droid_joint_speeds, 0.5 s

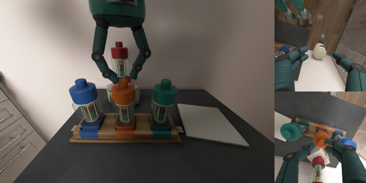R joints 91 50 -67 114 94 -93 -2, 386 -82 190, 0 1 -100, 8 100 1, 27, tips 0 -23 146, 12 21 147, -12 22 146. L joints 85 78 -61 118 104 -97 -38, 376 261 230, -7 4 -100, 15 99 3, 65, tips 0 41 145, 12 -40 147, -12 -40 147. Torso joints 479. Base. Head -22 30. Camera 192 -35 258, 80 -33 -50, -38 -92 0

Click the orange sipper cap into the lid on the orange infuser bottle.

[-0.05, -0.02, -0.03, 0.01, -0.06, 0.04, 0.00, 0.88, 0.000, 0.012, 0.000, 0.000, -0.011, 0.000, 0.000, -0.010, 0.000, 0.00, 0.00, 0.00, 0.00, 0.00, 0.00, 0.00, 0.48, 0.000, 0.000, 0.000, 0.000, 0.000, 0.000, 0.000, 0.000, 0.000, 0.000, 0.000, 0.000, 0.000, 0.00, 0.00]
